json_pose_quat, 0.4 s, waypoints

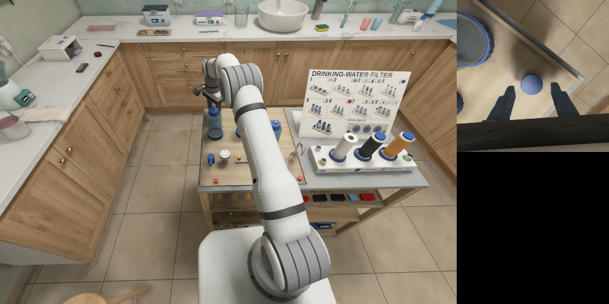R 757 137 57, 0 1 -100, 79 61 0, 54. Base. Camera -2 143 702, 60 -6 -80, -10 -100 0
{"arm": {"position": [0.757, 0.137, 0.057], "rotation": [0.002, -0.441, -0.898, -0.003], "gripper": 0.054}, "base": [0.000, 0.000, 0.000]}

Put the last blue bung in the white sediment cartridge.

{"arm": {"position": [0.756, 0.136, 0.035]}}
